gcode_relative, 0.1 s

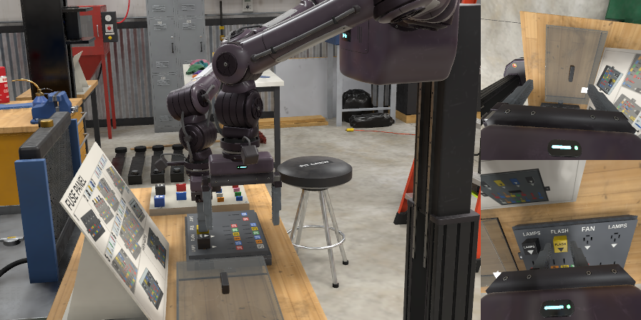R 506 14 50, 0 0 -100, -12 -99 0, 38. L 476 316 163, 0 0 -100, 99 -12 0, 110. Base. Camera 697 1354 565, -20 -94 -26, -98 22 -3

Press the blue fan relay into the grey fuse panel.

T1 G91 G1 X2.4 Y-10.5 Z4.7
